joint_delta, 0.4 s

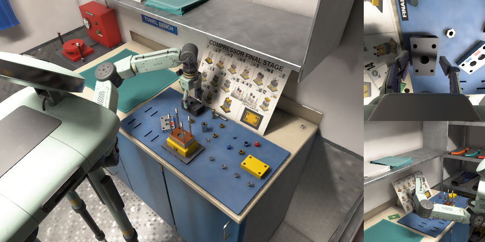R joints -36 104 75 101 -107 -102 39, 687 -134 69, 0 1 -100, -96 29 0, 71. Torso joints 617. Base. Camera -163 -631 912, 59 40 -70, 48 -87 -9

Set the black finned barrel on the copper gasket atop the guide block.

R496480518518521517495500 B500500500
